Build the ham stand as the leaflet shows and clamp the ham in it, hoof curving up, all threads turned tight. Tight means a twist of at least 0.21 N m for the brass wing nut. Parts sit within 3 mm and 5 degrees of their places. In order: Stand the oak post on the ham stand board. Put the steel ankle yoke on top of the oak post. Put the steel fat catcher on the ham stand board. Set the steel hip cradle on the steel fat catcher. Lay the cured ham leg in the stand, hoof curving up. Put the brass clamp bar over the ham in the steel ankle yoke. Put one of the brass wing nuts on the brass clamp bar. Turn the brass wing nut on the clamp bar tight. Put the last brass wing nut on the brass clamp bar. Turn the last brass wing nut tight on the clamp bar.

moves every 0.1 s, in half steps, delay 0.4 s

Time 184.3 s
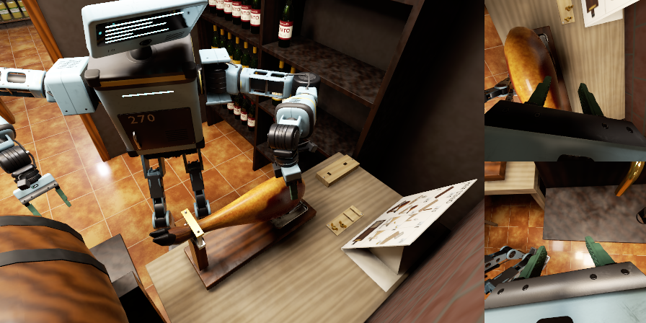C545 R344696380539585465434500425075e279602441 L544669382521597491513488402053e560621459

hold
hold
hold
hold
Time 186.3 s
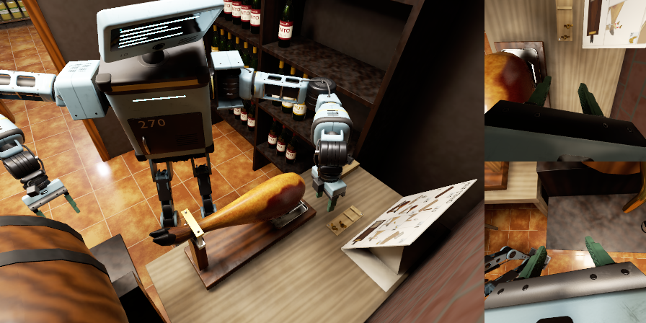C545 R352696374539585465433500425075e288602436 L574683380509600497539494408053e571625459

L534592507501486506500e492524480
L531586508501488506500
L524568505501492506500
L519550504500494503500
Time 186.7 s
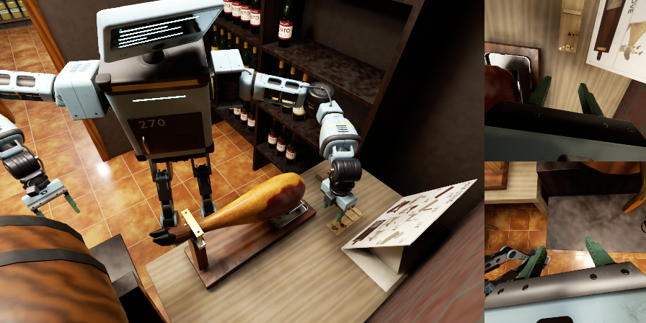C545 R352696374539585465433500425075e288602436 L583703382503600499551498414053e570631457

L510524503
L502508501500498500500
hold
hold
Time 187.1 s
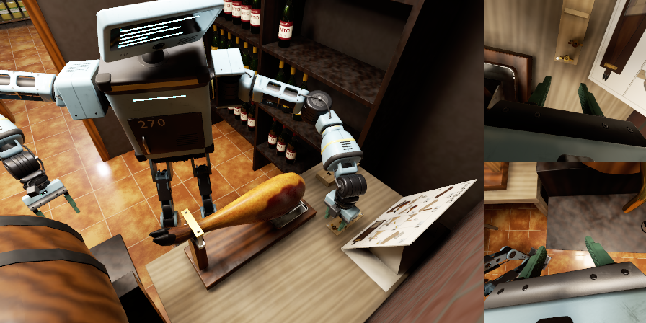C545 R352696374539585465433500425075e288602436 L589718383500600500557500418053e568636453

hold
hold
hold
hold
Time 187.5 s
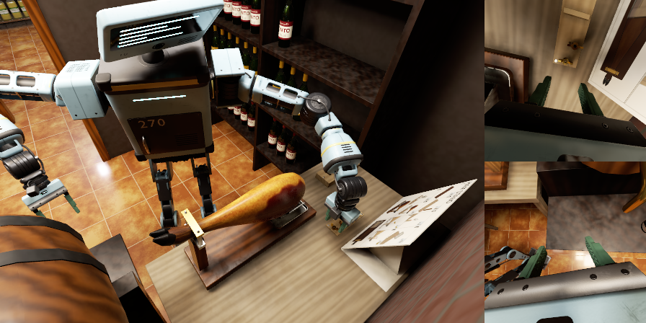C545 R352696374539585465433500425075e288602436 L589719383500600500557500418053e568637453

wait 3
L511512513
L521526525
L525538527
L518540520
L509540511
L503536502
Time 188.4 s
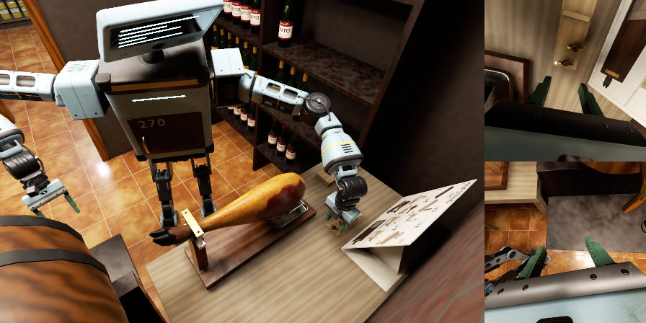C545 R352696374539585465433500425075e288602436 L592722386500600500557500418053e568637454

L500534500
L500530500
L500518500
L500506500
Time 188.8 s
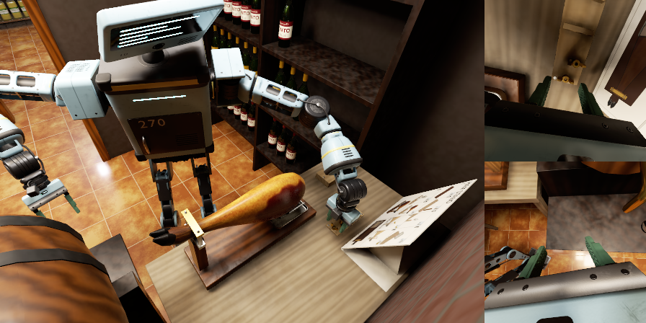C545 R352696374539585465433500425075e288602436 L594730389500600500557500418053e567641453

hold
L500500500500498500460
L500500500500500500460
L500500500500500500460
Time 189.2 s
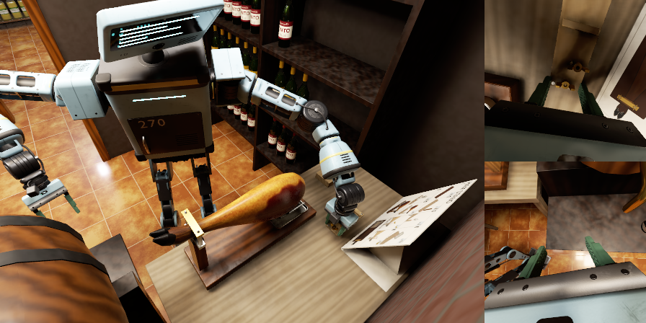C545 R352696374539585465433500425075e288602436 L594734389500600500557500418053e566643451

L500500500500500500467
hold
hold
L497476498
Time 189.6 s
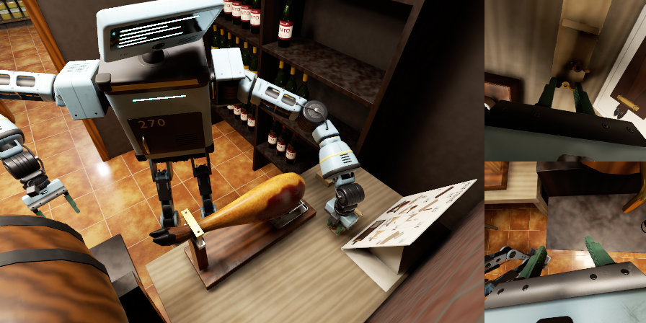C545 R352696374539585465433500425075e288602436 L594734389500600500558500418032e566643451

L489450495
L469434488500502500500
L448434480
L434436472500502500500
L426438469500504500500
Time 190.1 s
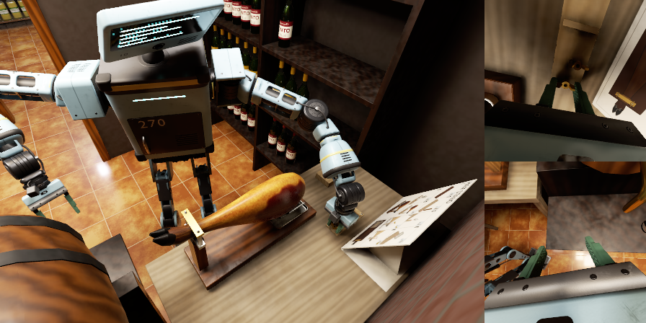C545 R353696374539585465433500425075e288602436 L592727388500600500557500418032e568641453

L422440468e501474491
L420442467500502500500
L419446469500504500500
L418448471
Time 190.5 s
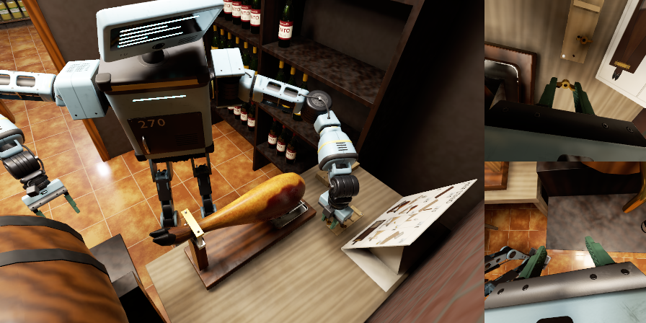C545 R352696374539585465433500425075e288602436 L580715383500600500556500417032e569635455

L418448471502502501500
L416448469500502500500
L416450469500504500500
L418448471
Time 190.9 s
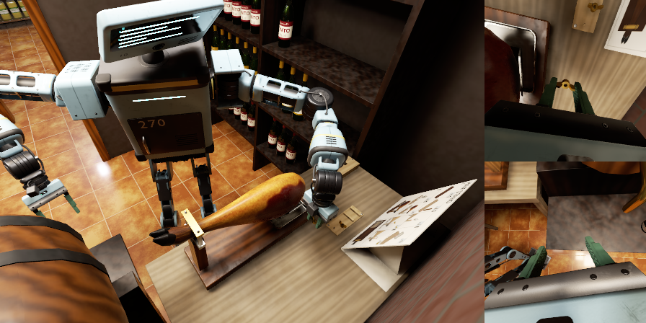C545 R352696374539585465433500425075e288602436 L562703376501600500554500416032e569631452

L418448471e480480456
L416448469500502500500e476476451
L416448469500504500500
L418448471
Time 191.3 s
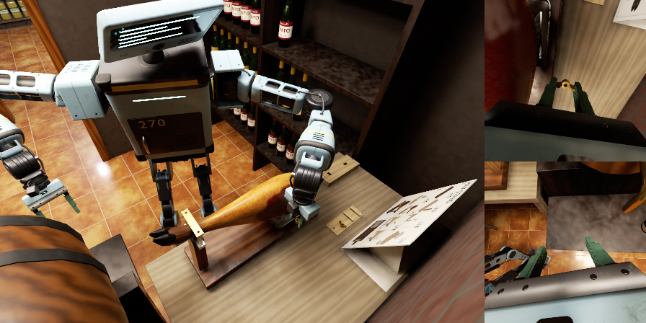C545 R352696374539585465433500425075e288602436 L544692369500600500552500415032e565628443

L422442471500502500500
L425438471500504500500
L428432473
L433428474
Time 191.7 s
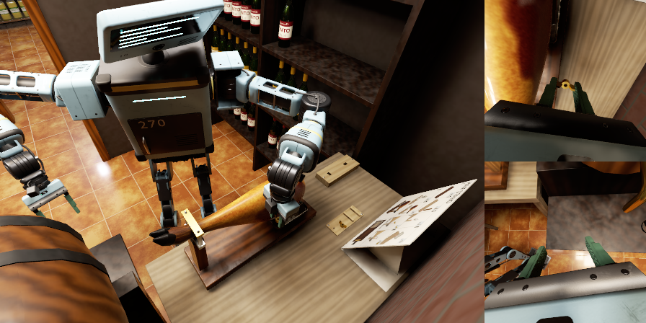C545 R352696374539585465433500425075e288602436 L523678362500600500551500414032e560624432

L436426476499502502500
L436428476
L427440472500502500500
L416454467500504500500
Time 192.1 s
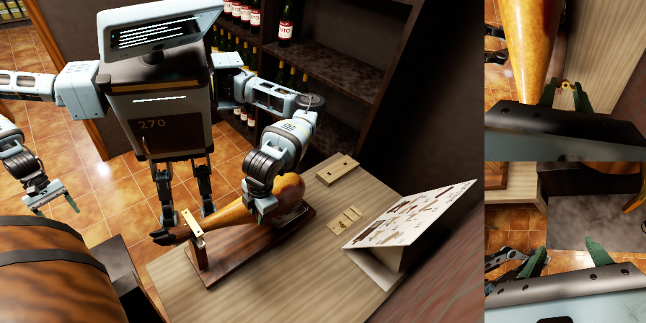C545 R352696374539585465433500425075e288602436 L509665357500600500549500413032e551618422

L410474465500504500500e426476452
L407490465500504500500
L408504466
L421516470500502500500
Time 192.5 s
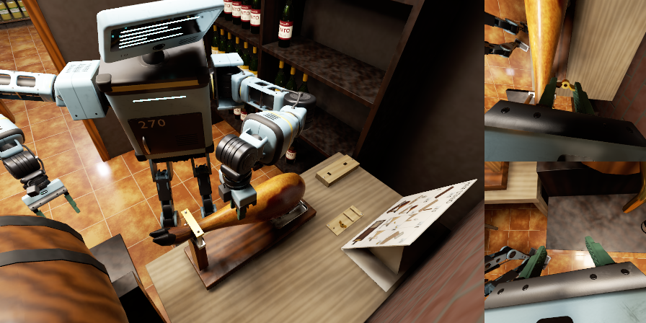C545 R352696374539585465433500425075e288602436 L493652351500600500547500412032e539611412

L450528481
L480536493
L498526499
hold
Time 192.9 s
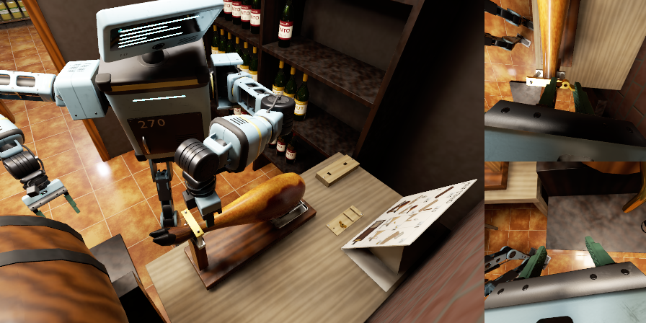C545 R352696374539585465433500425075e288602436 L472653343500600501545500411032e522610403

hold
hold
hold
hold
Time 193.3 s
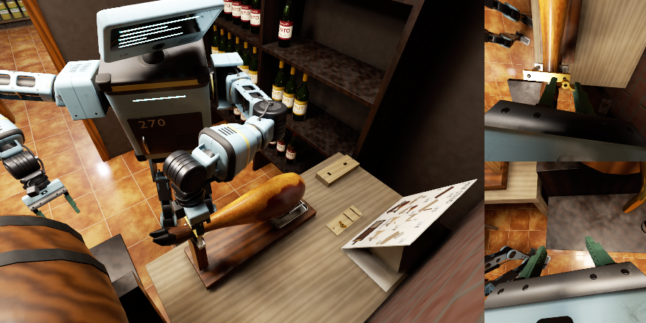C545 R353696374539585465433500425075e288602436 L472657343500600500545500411032e521612402

hold
L497506500
L494514501
L494516501
L497512500
L500510500
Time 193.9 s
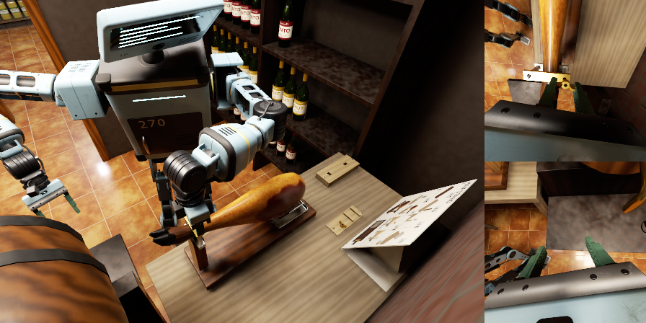C545 R352696374539585465433500425075e288602436 L471658343500600500545500411032e520612402

L502510501
L502508501
L500508500500500500500
hold
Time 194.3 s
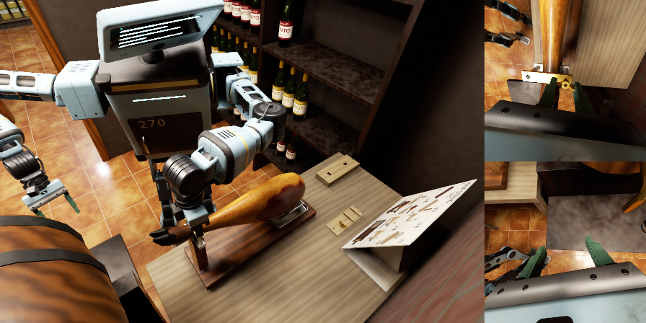C545 R352696374539585465433500425075e288602436 L471660343500600500545500411032e520614402

hold
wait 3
L502500501
L502494501
L501496498
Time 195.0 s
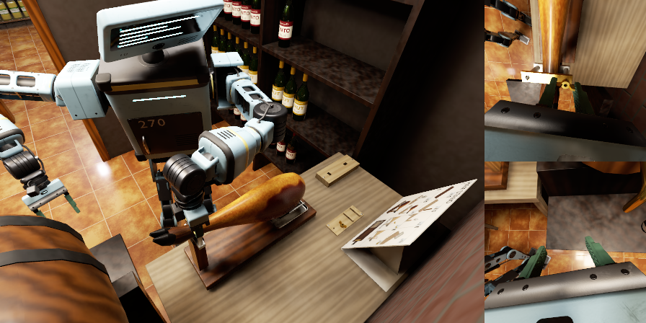C545 R352696374539585465433500425075e288602436 L471660343500600500545500411032e521614402

L502502497
L501510498
L500510500
L502508501
hold
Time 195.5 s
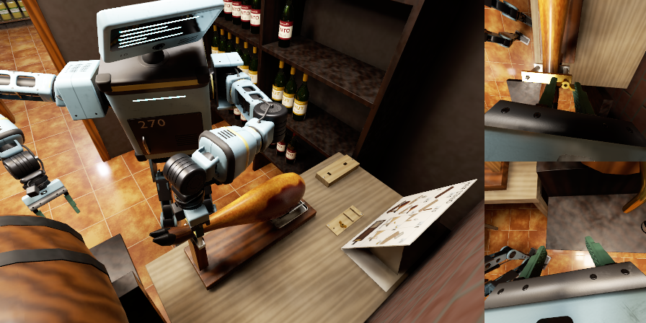C545 R352696374539585465433500425075e288602436 L471660343500600500545500411032e521614402

hold
hold
hold
hold
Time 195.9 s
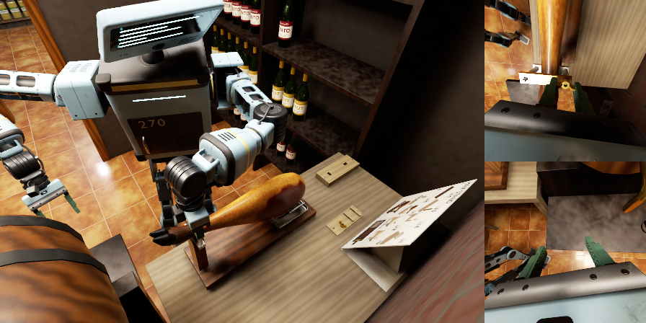C545 R352696374539585465433500425075e288602436 L471661343500600500545500411032e521614402

hold
L500500500500550500500
L500500500500600500500
L500500500500618500500
L500502500500618500500
L500502500500618500500
L500500500502618501500
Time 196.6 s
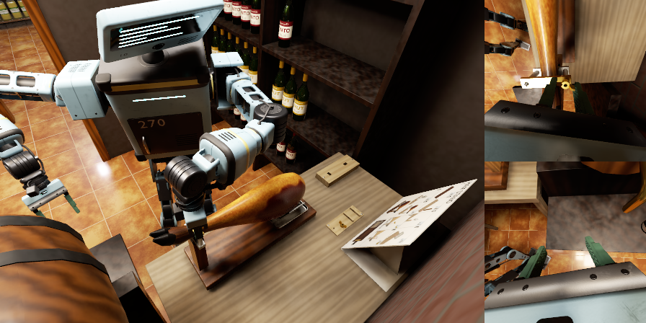C545 R352696374539585465433500425075e288602436 L471661343500600500499500400032e521615402

L501500498500616500500
L501498498500614500500
L501498498500614500500
L500498500500614500500
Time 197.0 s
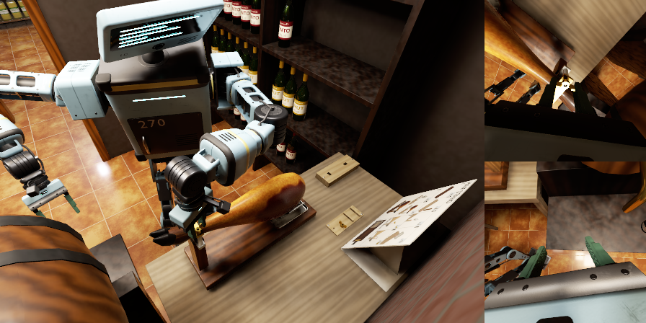C545 R352696374539585465433500425075e288602436 L471662343500600500430500429032e521616402

L500498500502614501500
L500498500502614501500
L498498499502614501500
L498498499502614501500
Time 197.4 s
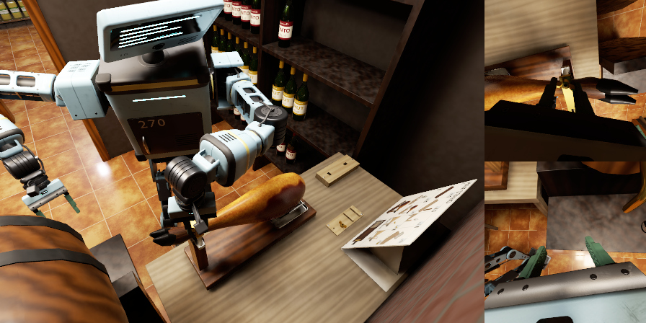C545 R352696374539585465433500425075e288602436 L471662343500600500400500506032e521616402

L498498499502614501500
L499498502502612501500
L499498502502614501500
L499498502503618500500
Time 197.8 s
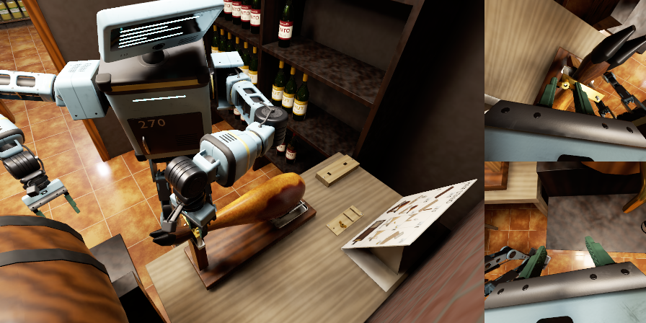C545 R353696374539585465433500425075e288602436 L471662343500600500439500579032e521617402

L499498502503592500500
L499498502503546500500
hold
hold
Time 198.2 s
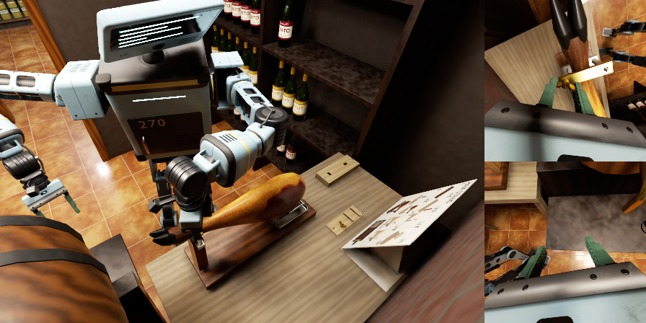C545 R352696374539585465433500425075e288602436 L471662343500600499520501598032e521617402

L500498503503500500512
hold
hold
L500502500
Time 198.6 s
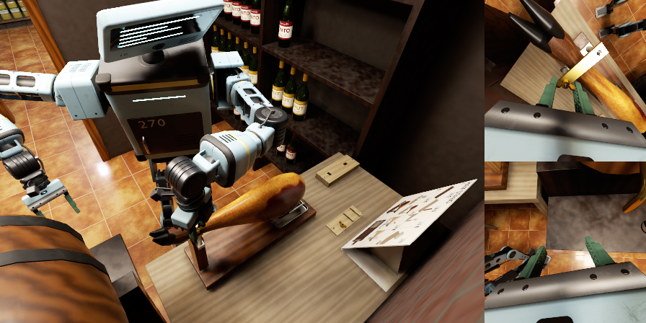C545 R352696374539585465433500425075e288602436 L471662343500600499540501592032e521618402

L500502500500492500500
L500502500500452500500
L500500500500410500500
L500500500500390500500
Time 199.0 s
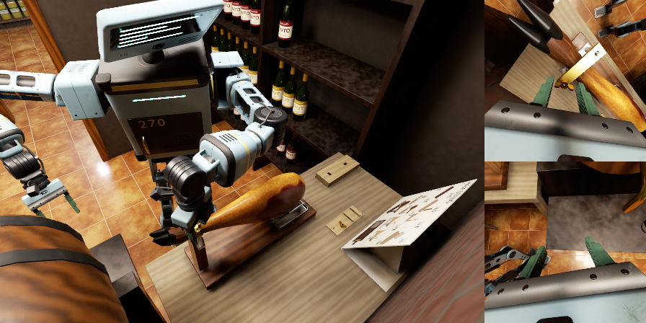C545 R352696374539585465433500425075e288602436 L471662343500600500539500592044e521617401

L500500500498386499500
L500500500498386499500e502492501
L500500500498386499500
L500500500500386500500
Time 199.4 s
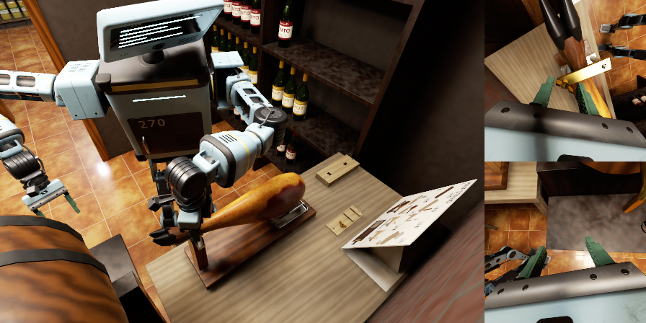C545 R352696374539585465433500425075e288602436 L471662343500600501485499599044e521618401

L499500502500386500500
L500498500498386499500
L500498500498386499500
L500500500498386499500
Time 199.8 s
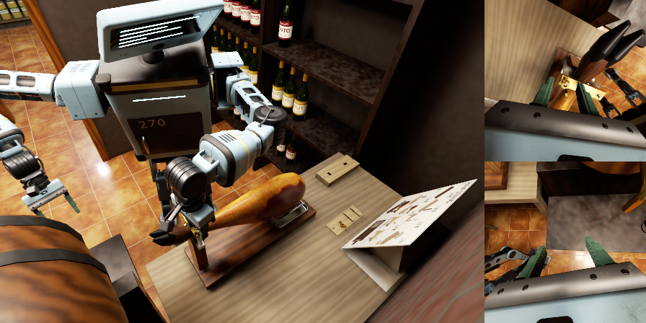C545 R352696374539585465433500425075e288602436 L471662343500600501410500544044e521617402

L500500500500386500500
L500500500500386500500
L500500500498386499500
L500500500498404499500
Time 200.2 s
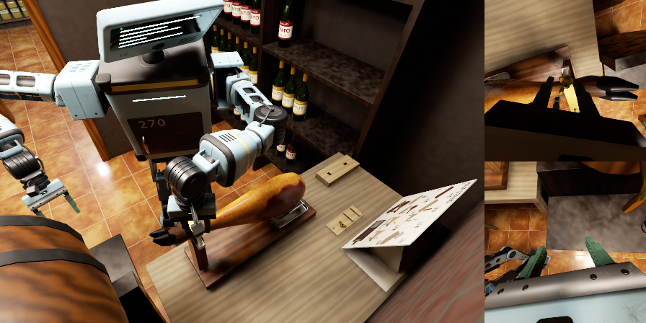C545 R352696374539585465433500425075e288602436 L471662343500600500404500471044e521616402

L500500500500448500500
L500500500500484500460
L500500500500498500460
L500500500500500500463
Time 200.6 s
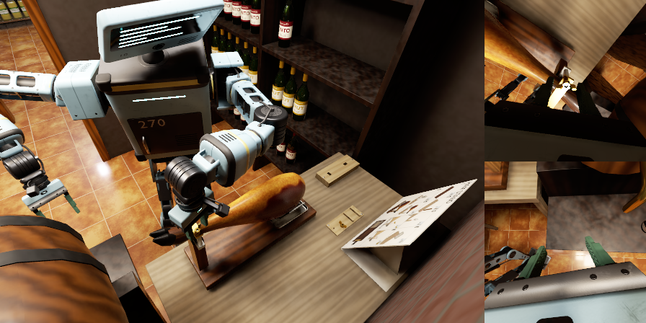C545 R352696374539585465433500425075e288602436 L471662343500600500454500411044e521616402

hold
L500500500500518500500
L500500500500562500500
L500500500500598500500
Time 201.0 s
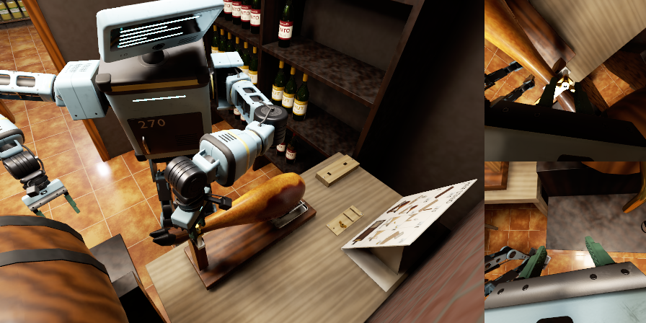C545 R352696374539585465433500425075e288602436 L471662343500600500461500408032e521616402

L500500500502612501500
L500500500502614501500
L500500500502614501500
L500500500502614501500
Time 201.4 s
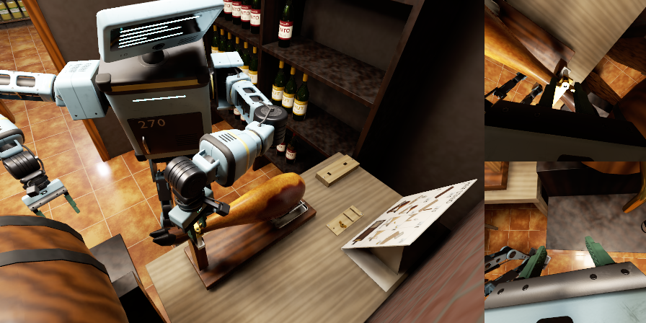C545 R352696374539585465433500425075e288602436 L471662343500600500427500431032e521616402

L500500500502614501500
L499500502502614501500
L499500502502614501500
L499500502502616501500
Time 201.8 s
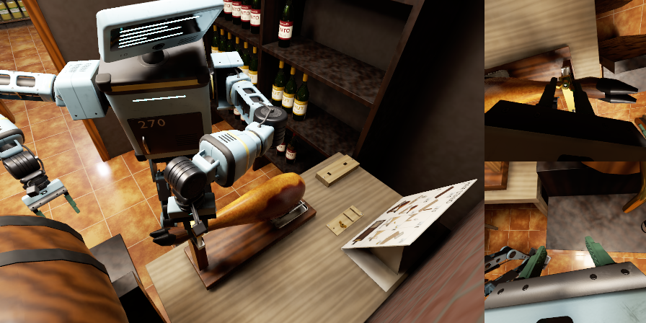C545 R352696374539585465433500425075e288602436 L471662343500600500400500509032e521617401

L499500502503616502500
L499500502503614502500
L500500503502614501500
L500500503503614500500
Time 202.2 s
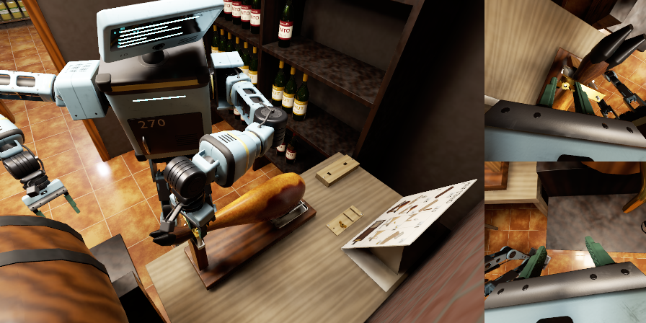C545 R353696374539585465433500425075e288602436 L471662343501600499442501582032e521617401

L500500503503584500500
L500500503503538500500
hold
hold
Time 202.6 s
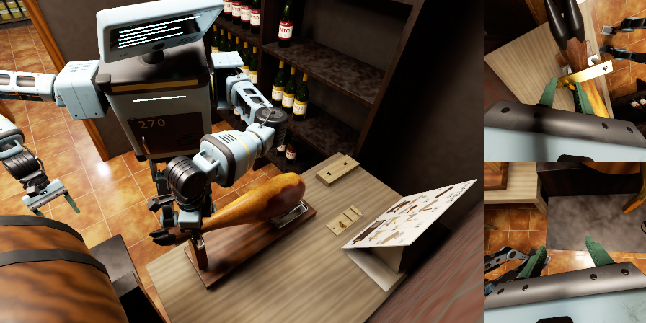C545 R352696374539585465433500425075e288602436 L471662343500600499531501595032e521618402

L500500503503500500512
hold
hold
hold
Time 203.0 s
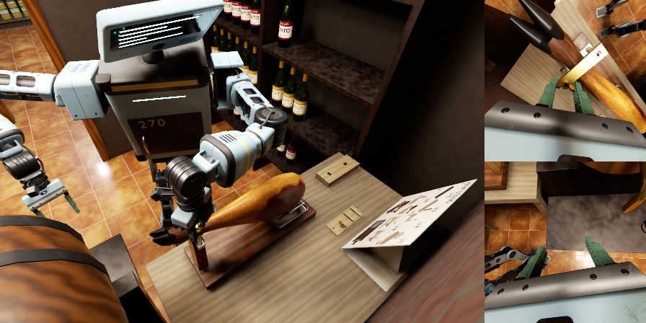C545 R352696374539585465433500425075e288602436 L471662343500600499540501592032e521618402

L500500500500488500500
L500500500500448500500
L500498500500408500500e500492500
L500500500500390500500
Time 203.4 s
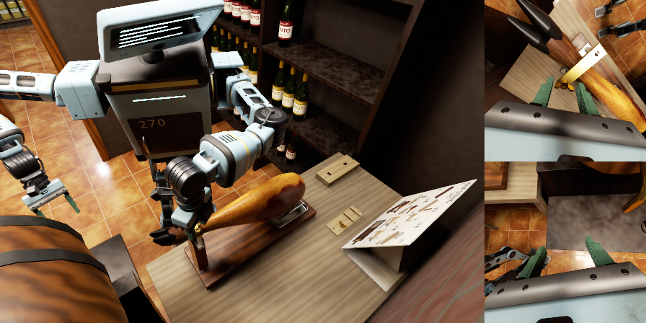C545 R352696374539585465433500425075e288602436 L471662343500600500539500592044e521618401

L500500500498386499500
L500500500498384499500
L500500500498386499500
L500500500500386500500
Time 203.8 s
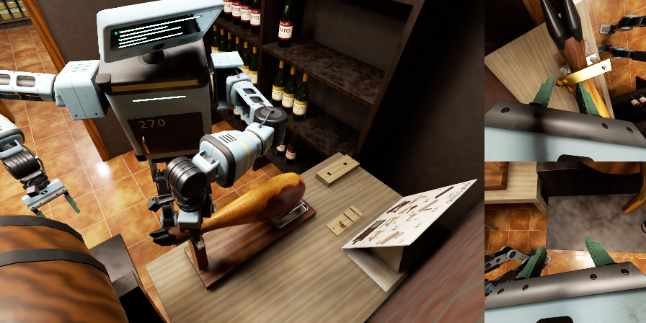C545 R352696374539585465433500425075e288602436 L471662343500600500483499599044e521617401

L500500500500386500500
L500500500498386499500
L500500500498386499500
L500500500498386499500
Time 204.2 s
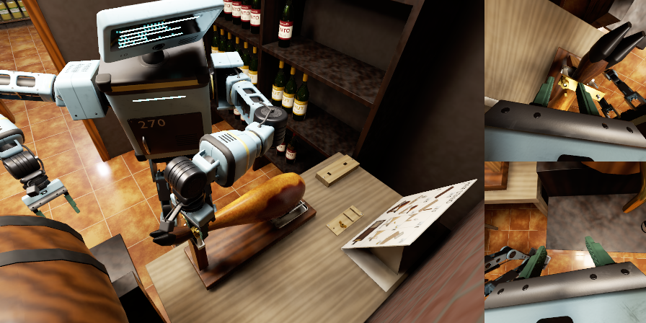C545 R352696374539585465433500425075e288602436 L471662343500600500414500552044e521617401

L500500500500386500500
L500500500500386500500
L500500500498386499500e502490501
L500500500498408499500
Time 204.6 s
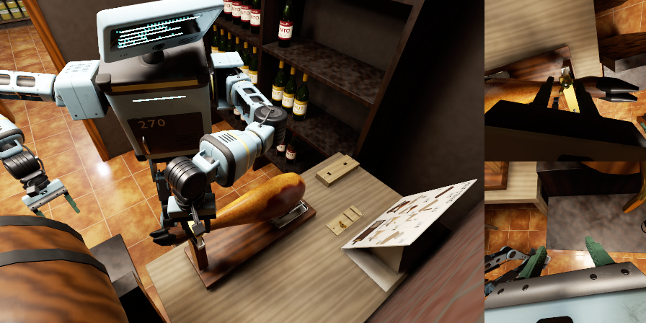C545 R352696374539585465433500425075e288602436 L471662343500600500405500470044e521617402

L500498500500452500500
L500500500500486500460
L500500500500498500460
L500500500500500500463
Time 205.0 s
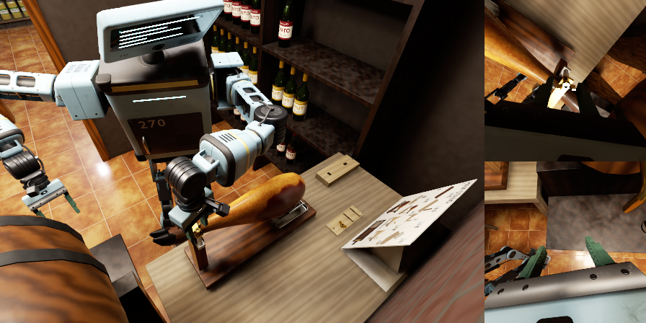C545 R352696374539585465433500425075e288602436 L471662343500600500455500411044e521615402

hold
L500500500500522500500
L500500500502568501500
L500500500502602501500
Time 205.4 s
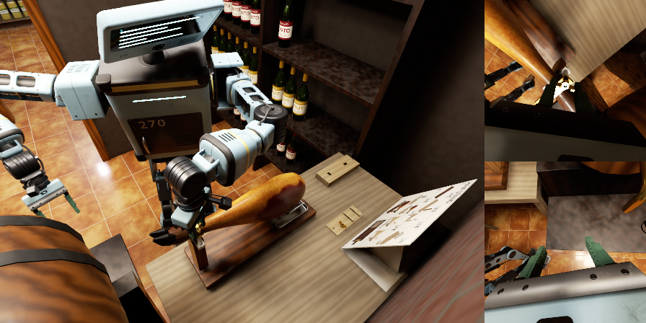C545 R352696374539585465433500425075e288602436 L471662343500600500461500408032e521615402

L500500500502612501500
L500500500502614501500
L500500500502614501500
L500500500502614501500
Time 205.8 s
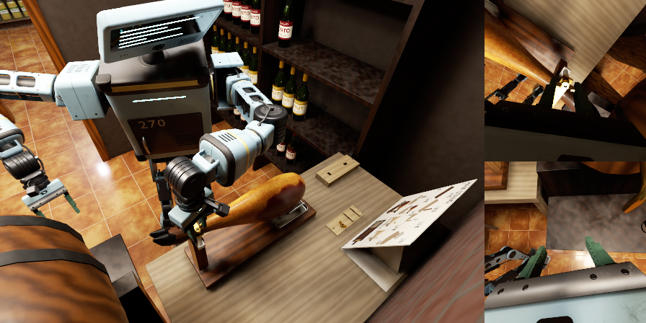C545 R352696374539585465433500425075e288602436 L471662343500600500426500433032e521616402

L500500500502614501500
L499500502500614503500
L499500502500614503500
L499500502502614501500
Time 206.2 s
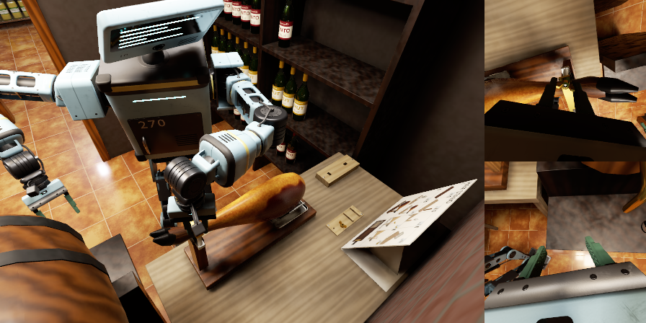C545 R352696374539585465433500425075e288602436 L471662343500600500401500512032e521616401

L499500502502614501500
L499500502503614500500
L500500503504614501500
L500500503504614501500
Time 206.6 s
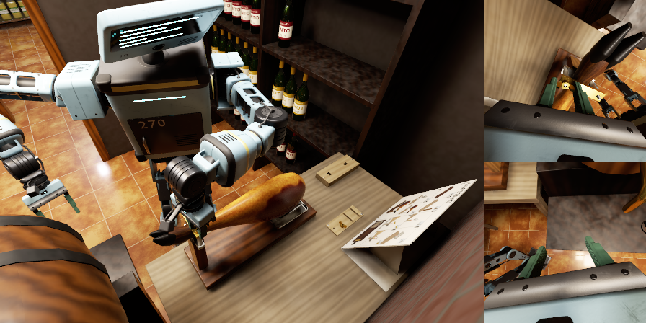C545 R353696374539585465433500425075e288602436 L471662343500600499444501583032e521617401

L500500503503580500500
L500500503503534500500
hold
hold
